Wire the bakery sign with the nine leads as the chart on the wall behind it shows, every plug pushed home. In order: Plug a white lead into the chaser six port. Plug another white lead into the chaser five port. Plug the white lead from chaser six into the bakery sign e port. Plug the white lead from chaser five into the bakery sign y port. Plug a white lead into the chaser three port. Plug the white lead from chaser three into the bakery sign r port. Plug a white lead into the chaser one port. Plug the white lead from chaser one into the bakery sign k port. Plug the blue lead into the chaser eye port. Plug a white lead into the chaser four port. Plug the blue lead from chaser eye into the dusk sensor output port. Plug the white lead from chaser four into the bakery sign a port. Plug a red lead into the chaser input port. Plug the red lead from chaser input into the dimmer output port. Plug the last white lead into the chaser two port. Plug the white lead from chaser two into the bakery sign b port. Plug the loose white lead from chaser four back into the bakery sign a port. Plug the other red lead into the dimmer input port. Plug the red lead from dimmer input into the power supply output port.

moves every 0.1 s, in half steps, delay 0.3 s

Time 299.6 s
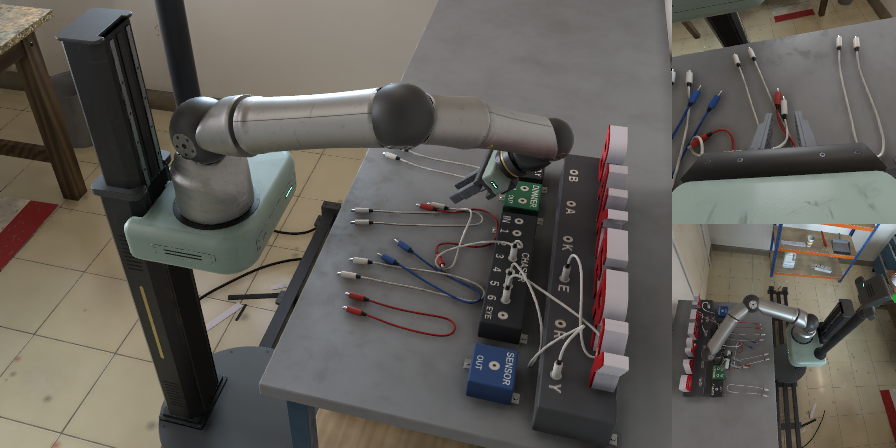C540 R552722536435571526538500593030e520641481

R470526513
R476526509
R487524506
R498518509
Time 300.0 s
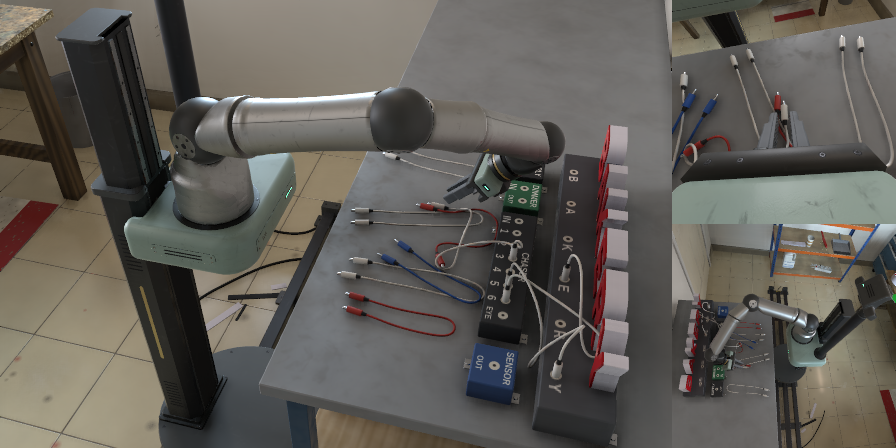C540 R548726538435571527538500592016e519642479

R504510513
R503508512
R502510508
R501508504
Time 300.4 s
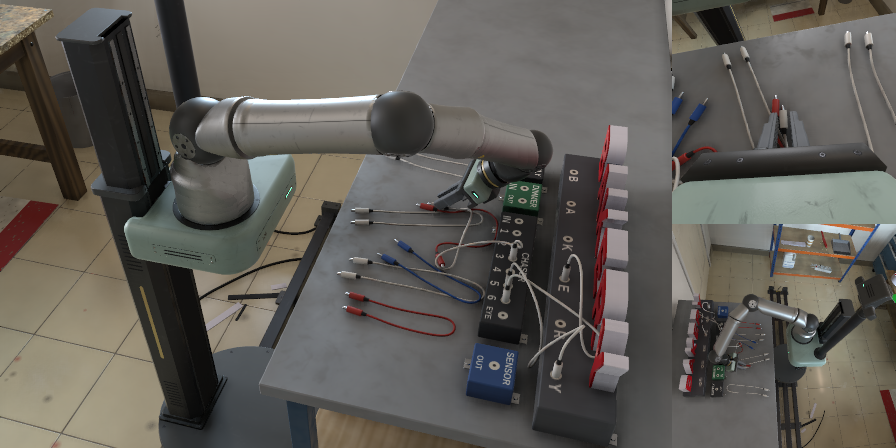C540 R545731540435571527539500592016e520644479

hold
hold
R500504500502500499484
hold
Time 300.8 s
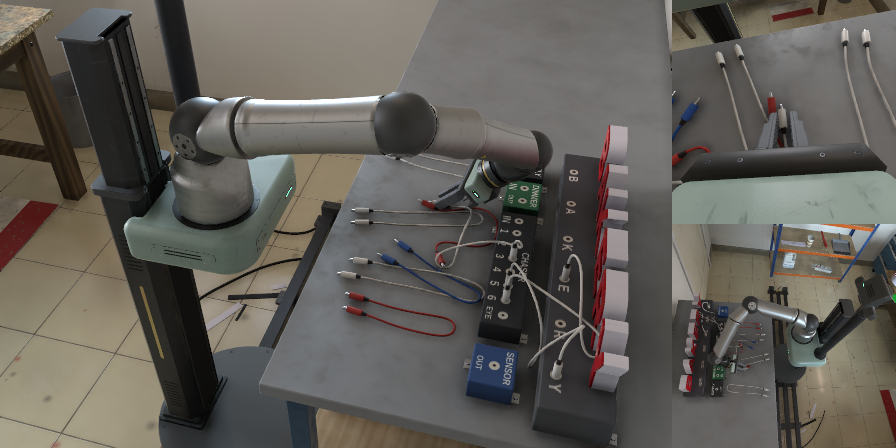C540 R546732542435571527539500592017e521645480

hold
hold
hold
hold
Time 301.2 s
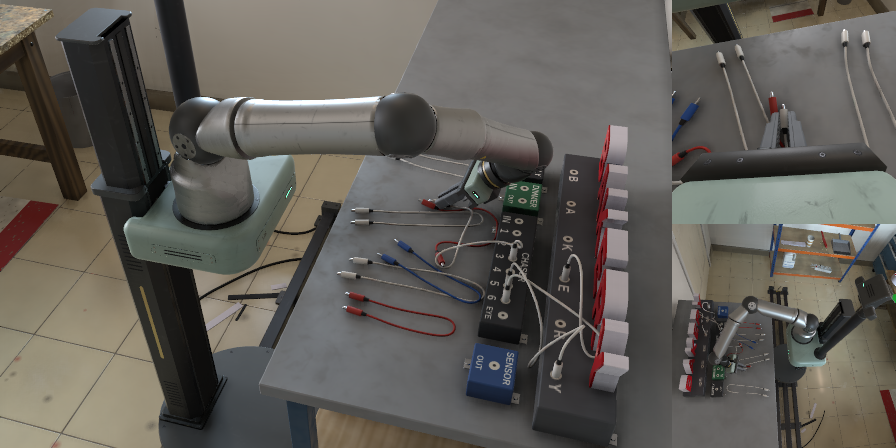C540 R546732542434570527539500592011e521645480

R504484501498502494500
R510462497495502489500
R512436490493504483500e473434491
R516422485489506476500e461418488
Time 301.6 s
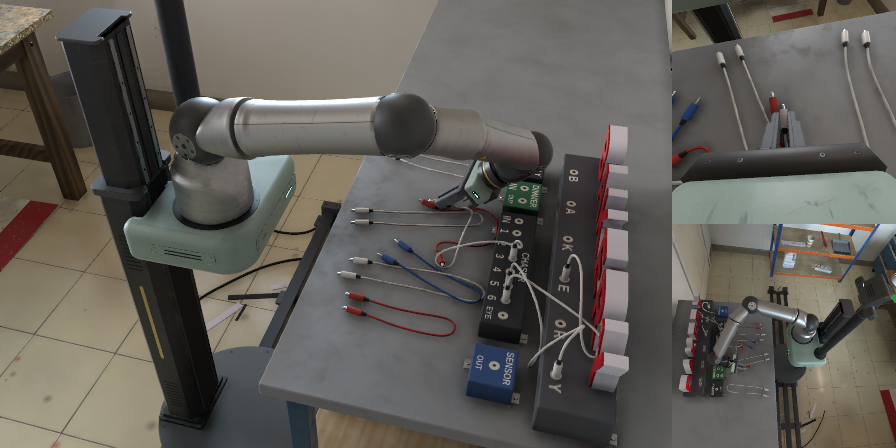C540 R546732542434570527539500592011e521645480

R516422477486508473500
R515430473485508471500
R515434471485506469500
R514434469485506469500
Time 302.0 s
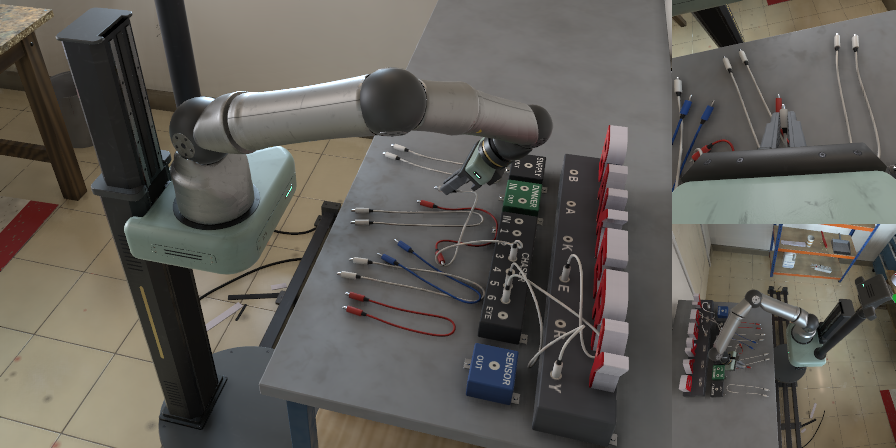C540 R548720540445580525542500591011e515632478

R514436469483508470500e435424506
R515438466483508470500
R516440460483508470500
R513444452481508470500
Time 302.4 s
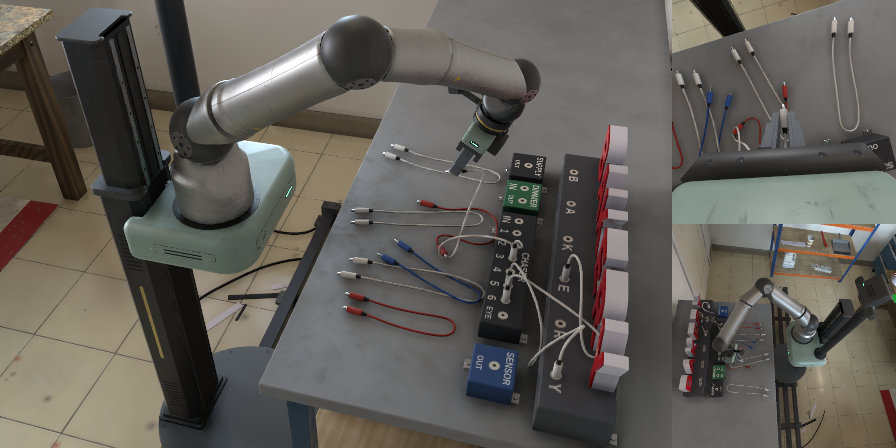C540 R552704533467593517546500589011e502612479

R514452442481508470500
R514456433481508470500
R515460423479508471500e436456516
R515464421479508471500
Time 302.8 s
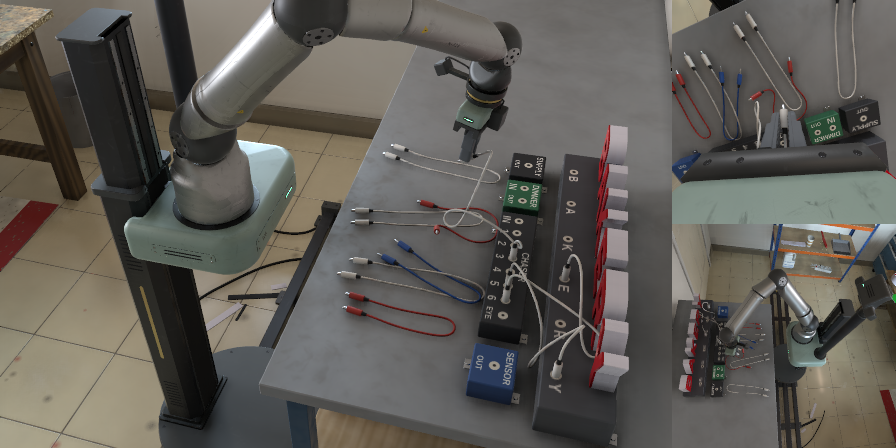C540 R555691524490599506552500585011e488597482

R516466418480508473500
R514464419480508473500
R515464416479508471500
R518466410477508471500
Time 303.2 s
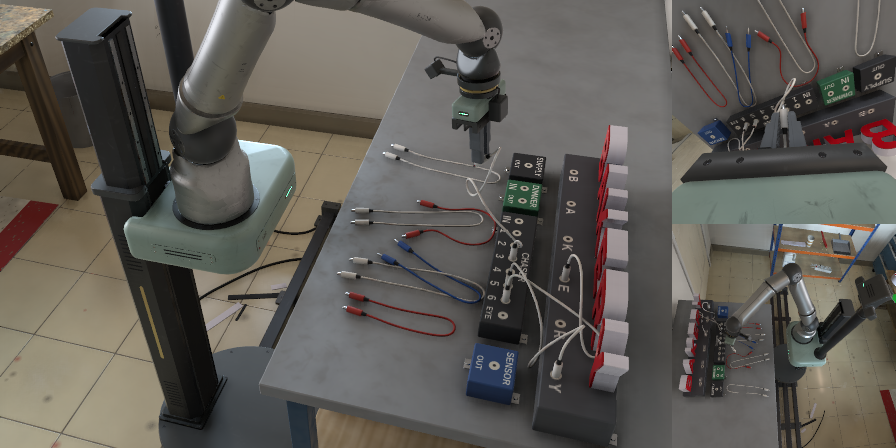C540 R558682508513599491557500582011e473586487

R522474404478508473500
R527484399478506475500e490498501
R529494398481506478500
R533502397484506482500
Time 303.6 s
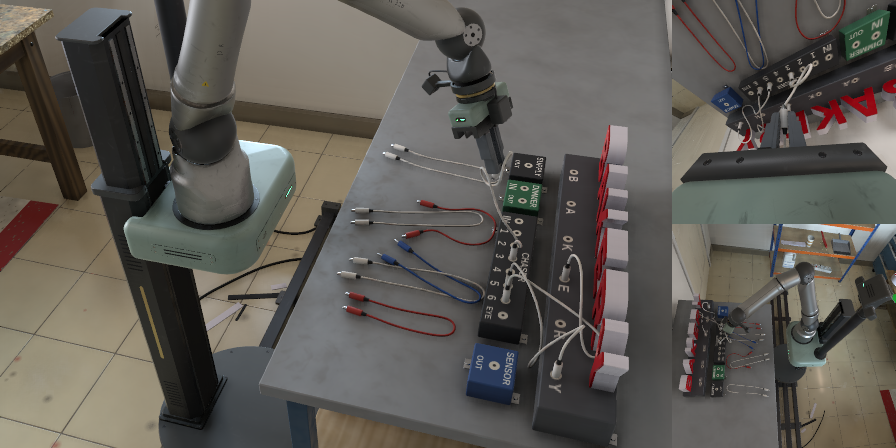C540 R561676492530592476562500579011e463580494

R536510400485504484500
R537520404487504485500
R536532408488504487500
R533548418488504489500e543534454
